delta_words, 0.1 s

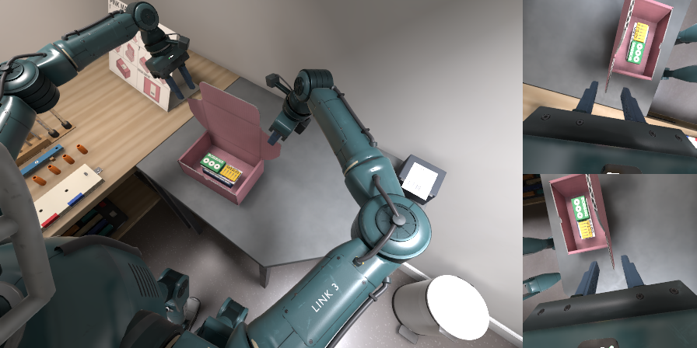R 42 537 435, -29 94 18, 52 0 85, 41. L -233 537 608, 29 94 -18, -53 0 -85, 42. Base. Camera 1594, 0 87 50, 100 0 0

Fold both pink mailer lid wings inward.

R left 2 down 6 away 1 tipaway 0 L right 1 down 5 near 1 tipaway 0 B500500500
